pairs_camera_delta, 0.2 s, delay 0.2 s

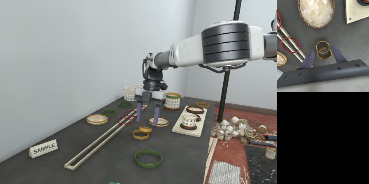R 33 109 822, -13 98 12, 89 17 -42, 59. Base. Camera 357, 5 -97 -25

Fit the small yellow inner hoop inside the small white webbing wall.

position x=+0 y=+11 z=+5 rotation rx=-7.1 ry=-1.3 rz=+3.8 | base forward=+0 left=+0 turn_left=+0.0
